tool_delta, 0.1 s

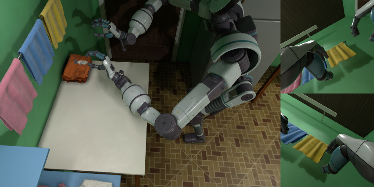R -283 865 1145, -100 -2 -9, 3 -99 -11, 62, tips 21 17 153, 30 99 155, 5 99 155. L -293 907 914, -97 -8 21, -11 99 -9, 62, tips 21 -17 154, 30 -99 155, 6 -99 155. Base. Camera 1963, 1 81 59, 100 -1 0

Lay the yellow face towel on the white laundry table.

R513499527483498497501t500500500i500500500 L502492527513499503499t500500500i500501500m500501500 B500500500
